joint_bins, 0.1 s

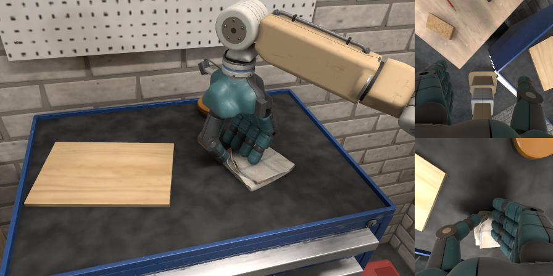R joints 15 51 87 52 -102 117, 460 -528 989, 0 1 -100, -42 -91 -1, 26, tips 0 -21 180, 43 31 183, 14 31 183, -14 31 183, -43 31 183. L joints 73 -7 42 9 -109 117, 653 -24 1134, 0 0 -100, 0 -100 0, 156, tips 0 97 180, 43 -93 183, 14 -93 183, -14 -93 183, -43 -93 183. Torso joints 674. Camera 230 3 1456, 38 -70 -61, -86 -50 4

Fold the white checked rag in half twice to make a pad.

128 128 128 128 128 128 44 128 128 128 128 128 128 128 128 128 128 128 128 128 128 128 128 128 128 128 128 128 255 128 128 128 128 128 128 128 128 128 128 128 128 128 128 128 128
